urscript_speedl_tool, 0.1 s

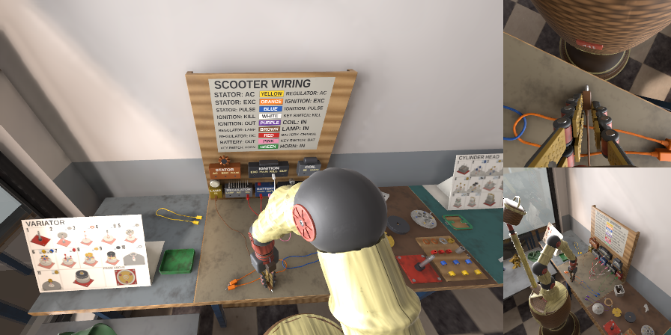R 64 841 297, 11 98 -17, -85 0 -52, 11. Base. Camera 864, 0 65 76, 100 0 0

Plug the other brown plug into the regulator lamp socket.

speedl(in_tool([0.000, 0.000, 0.000, 0.00, 0.00, 0.00]), a=5)
rq_move(254)
set_base([0.000, 0.000, 0.00])
